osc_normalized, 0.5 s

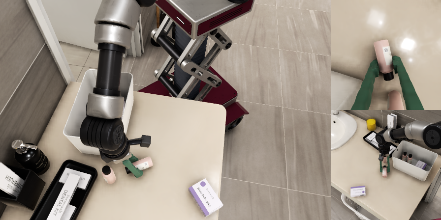R 546 414 20, -20 4 -98, 21 98 0, 28. Camera 644 715 794, -31 -45 -83, -83 56 0

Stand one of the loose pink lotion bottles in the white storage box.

[-0.086, 0.029, 0.215, -0.043, -0.171, -0.004, 0.57]
